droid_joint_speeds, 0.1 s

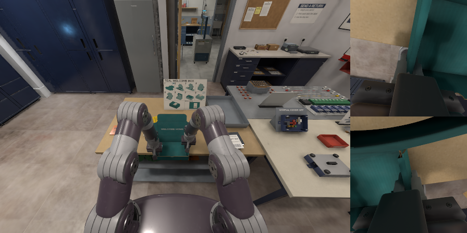R joints -14 51 7 99 -3 17 17, 492 -83 890, 12 2 -99, 0 -100 -2, 15. L joints -8 49 3 114 -1 11 10, 431 135 887, 4 0 -100, 0 -100 0, 13. Torso joints 767. Base. Camera 26 1 1647, 72 1 -69, 1 -100 0

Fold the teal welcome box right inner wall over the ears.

[0.02, 0.00, 0.00, -0.01, 0.03, 0.01, -0.04, 0.92, 0.03, -0.01, 0.01, 0.03, -0.01, -0.05, 0.00, 0.76, 0.000, 0.000, 0.000, 0.00]
